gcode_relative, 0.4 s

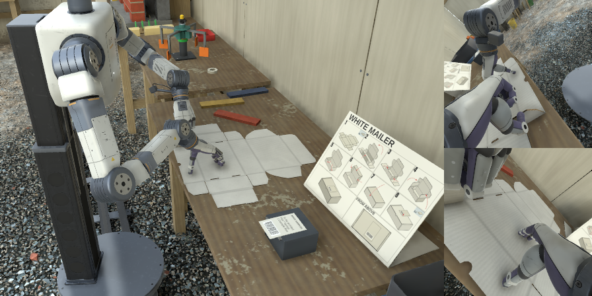R 411 -28 15, 3 1 -100, 86 50 3, 96, tips 14 -12 123, 21 106 124, 4 108 125, -13 107 122, -28 104 102. L 326 108 69, 1 0 -100, -17 98 0, 7, tips 16 -18 106, 20 -35 72, 6 -44 75, -10 -40 66, -22 -39 59. Base. Camera 387 -1334 883, 6 85 -52, 100 -6 1

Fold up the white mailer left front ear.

T1 M100 (thumb) 1.3 1.4 -0.8
T1 M100 (middle) 0.1 -1.1 0.0
T2 G91 G1 X6.5 Y-39.9 Z-32.4 A0.0 B0.0 C0.0 S7.5
M100 (base) 0.1 -0.3 0.0
